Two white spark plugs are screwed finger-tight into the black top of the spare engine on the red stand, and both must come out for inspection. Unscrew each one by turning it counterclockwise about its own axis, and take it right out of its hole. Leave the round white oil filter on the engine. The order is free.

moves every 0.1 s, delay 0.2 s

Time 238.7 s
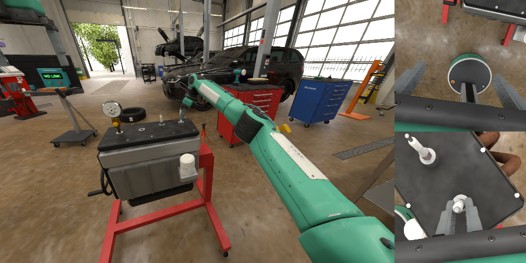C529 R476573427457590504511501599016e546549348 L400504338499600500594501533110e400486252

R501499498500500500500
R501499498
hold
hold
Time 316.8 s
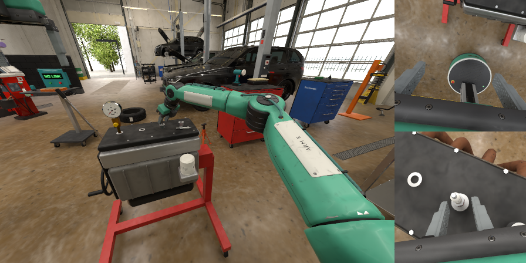C529 R451575418457582537565500576037e551534345 L400504338499600500594501533110e400486252

R499501499500554500500
R499501501500552500500 L500499499
R499502502500545500500
R500503501500536500463
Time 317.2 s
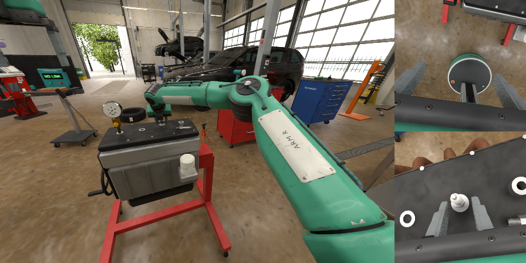C529 R450575418494582557599500511037e533524337 L400504338499600500594501533110e400486252

R502503500500524500500
R503502498500513500500
R502501498500504500500
R502501498499498500500 L502499499
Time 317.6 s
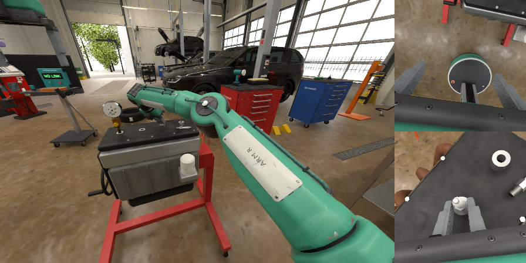C529 R450576419524582552591500459016e510534331 L400504338500600500594501533110e400486252

R501500498499491500500
R501499497500484500500
R501498496499475500500
R501497495499467500500
